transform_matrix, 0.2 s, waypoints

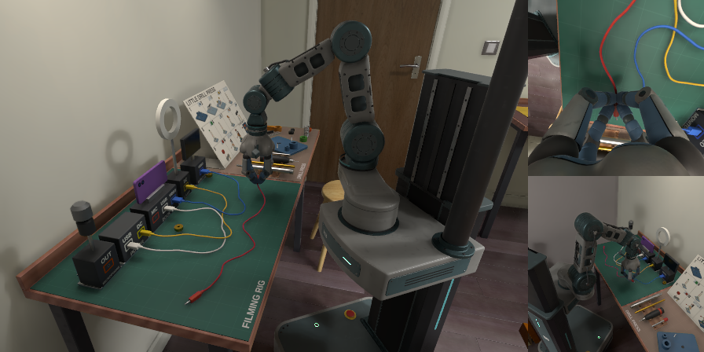R 271 -304 874, -1 -4 -100, 42 -91 3, 7, tips 0 -11 157, 11 0 156, 0 15 158, -17 0 158. Base. Camera 551 588 1361, -29 -84 -46, -95 32 0
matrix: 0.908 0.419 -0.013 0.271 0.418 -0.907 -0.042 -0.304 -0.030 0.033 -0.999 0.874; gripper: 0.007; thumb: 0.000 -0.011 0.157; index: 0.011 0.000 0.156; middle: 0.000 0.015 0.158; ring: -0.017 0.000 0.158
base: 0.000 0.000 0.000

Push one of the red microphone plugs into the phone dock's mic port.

matrix: 0.831 0.556 -0.003 0.301 0.555 -0.831 -0.036 -0.299 -0.023 0.028 -0.999 0.896; gripper: 0.000; thumb: 0.000 -0.008 0.155; index: 0.005 0.000 0.153; middle: 0.000 0.006 0.153; ring: -0.008 0.000 0.153
